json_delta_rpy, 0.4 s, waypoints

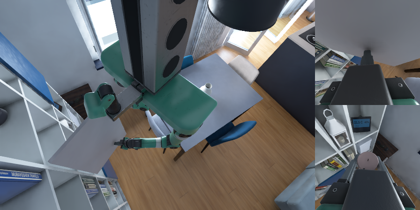R 179 -476 1157, 41 -65 -64, -84 -54 0, 51. L 258 -130 1093, 39 -63 -67, -86 -52 0, 0. Base. Camera 289 259 2310, -36 -28 -89, -67 74 4

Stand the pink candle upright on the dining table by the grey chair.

{"right": {"position": {"x": 0.2, "y": -0.2, "z": 0.3}, "rotation": {"roll": 0.0, "pitch": -0.1, "yaw": 0.3}, "grip": 0.51}, "left": {"position": {"x": 70.5, "y": -61.8, "z": 81.8}, "rotation": {"roll": -6.1, "pitch": -3.4, "yaw": 6.6}}, "base": {"forward": -0.1, "left": 0.6, "turn_left": 0.0}}
